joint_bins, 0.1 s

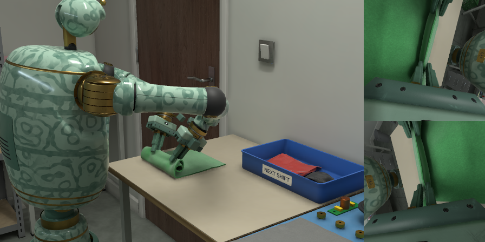R joints 93 24 -109 84 -78 83 -62, 418 -55 853, -51 33 -80, 84 0 -54, 8. L joints 87 29 -101 86 -88 89 -63, 418 80 850, -50 -33 -80, -85 0 53, 9. Torso joints 295. Base. Camera -460 -1491 1491, 51 81 -28, 84 -54 -2

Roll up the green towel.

123 118 125 105 132 146 110 10 125 118 124 105 133 144 110 12 128 128 128 128
